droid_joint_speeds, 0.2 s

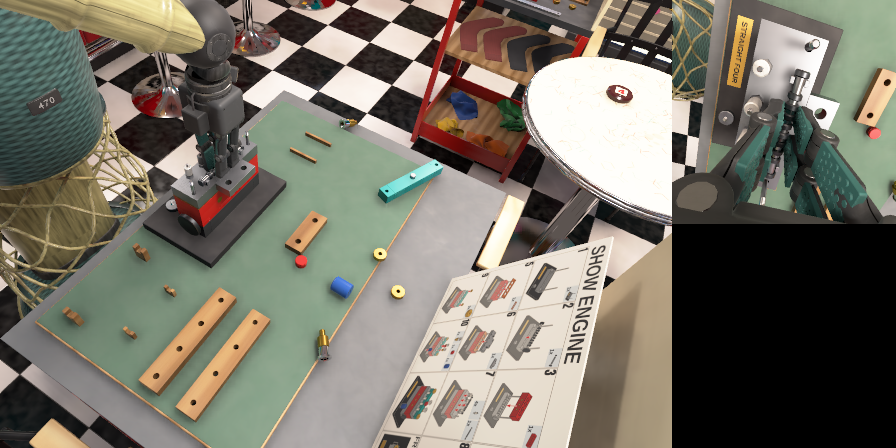R joints 139 12 55 118 130 56 -16, 545 89 158, 0 0 -100, 100 6 0, 12. Torso joints 559. Base. Camera 970 -283 724, -27 54 -80, 82 56 10

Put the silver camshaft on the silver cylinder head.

[-0.01, 0.00, 0.00, 0.00, 0.00, 0.00, 0.00, 0.75, 0.000, 0.000, 0.000, 0.00]
